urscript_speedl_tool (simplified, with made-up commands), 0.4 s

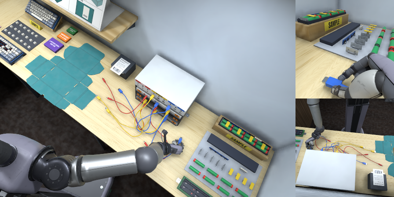R 235 1100 288, 34 71 61, 87 1 -49, 4, tips 13 27 104, 13 51 106, 5 37 55, -8 34 49. Base. Camera 1130, 5 89 45, 100 -5 0

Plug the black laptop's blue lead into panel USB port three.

speedl(in_tool([0.144, -0.083, -0.106, -0.09, 0.00, 0.09]), a=5)
rq_move(255)
set_thumb([0.000, 0.002, 0.000])
set_index([0.000, -0.004, -0.002])
set_middle([0.000, 0.001, -0.003])
set_ring([0.000, 0.002, -0.002])
set_base([0.000, 0.000, 0.000])
